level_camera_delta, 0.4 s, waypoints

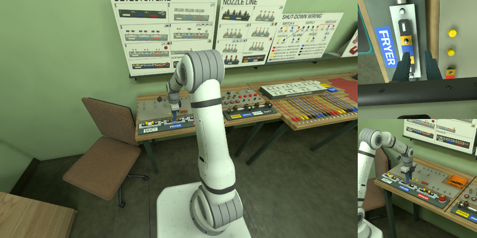R -32 579 596, 0 100 0, -20 0 98, 24. Camera 627, 0 72 69, 100 0 0

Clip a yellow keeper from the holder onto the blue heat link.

R502518570500500500500
